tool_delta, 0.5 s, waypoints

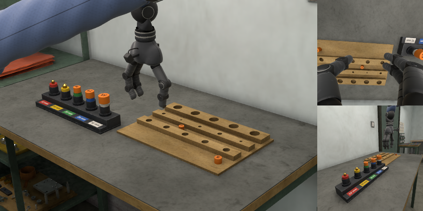R -59 598 1474, -1 100 3, -72 -3 70, 85, tips 0 -60 177, 15 48 177, -15 48 177. Camera 751, -2 39 92, 100 4 0

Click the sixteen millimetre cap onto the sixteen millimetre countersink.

R493376497502500501468t500520489i500485483m500485483
